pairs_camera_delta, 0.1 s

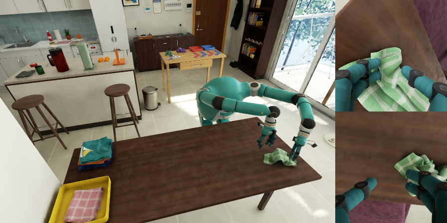R 615 211 1083, 6 89 45, 93 -21 30, 46, tips 0 -32 145, 12 31 147, -12 31 146. L 814 298 1105, -29 95 12, -52 -5 -85, 32, tips 0 25 145, 12 -24 147, -12 -24 147. Base. Camera 959, -5 -82 -58

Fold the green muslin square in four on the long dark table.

R: grip=+1 thumb thumb_x=+0 thumb_y=+0 thumb_z=+0 index index_x=+0 index_y=+0 index_z=+0 middle middle_x=+0 middle_y=+0 middle_z=+0 | L: position x=+1 y=+1 z=+1 rotation rx=+0.9 ry=+0.3 rz=-0.5 grip=-6 thumb thumb_x=+0 thumb_y=-5 thumb_z=+0 index index_x=+0 index_y=+6 index_z=+0 middle middle_x=+0 middle_y=+6 middle_z=+0 | base forward=+0 left=+0 turn_left=+0.0
